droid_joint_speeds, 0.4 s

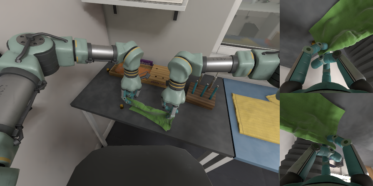R joints 95 35 -104 110 -103 92 -19, 408 -131 85, -23 8 -97, -45 -89 3, 14, tips 0 29 102, 10 5 147, -6 0 144. L joints 97 13 -108 85 -104 95 -77, 495 36 87, -13 4 -99, -45 -89 2, 14, tips 0 -29 102, 6 -1 145, -9 -5 147. Torso joints 291. Base. Head -1 47. Camera 105 -1 566, 68 -1 -74, -1 -100 0

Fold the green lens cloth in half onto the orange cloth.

[0.00, -0.01, 0.00, 0.00, 0.00, 0.00, 0.00, 1.00, 0.000, 0.000, 0.000, 0.000, 0.000, 0.000, 0.000, 0.000, 0.000, 0.00, 0.01, 0.00, 0.01, 0.00, 0.00, 0.00, 1.00, 0.000, 0.000, 0.000, 0.000, 0.000, 0.000, 0.000, 0.000, 0.000, 0.000, 0.000, 0.000, 0.000, 0.00, 0.00]
